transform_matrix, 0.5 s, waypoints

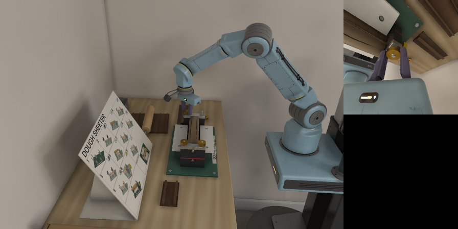R 573 -55 125, 0 0 -100, 77 -64 0, 29. Base. Camera 521 1126 783, 8 -86 -50, -100 -9 -1
matrix: 0.643 0.766 -0.002 0.573 0.766 -0.643 -0.004 -0.055 -0.004 0.001 -1.000 0.125; gripper: 0.029
base: 0.000 0.000 0.000

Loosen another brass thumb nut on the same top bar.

matrix: -0.417 0.909 -0.008 0.574 0.909 0.417 -0.003 -0.041 0.001 -0.009 -1.000 0.124; gripper: 0.019
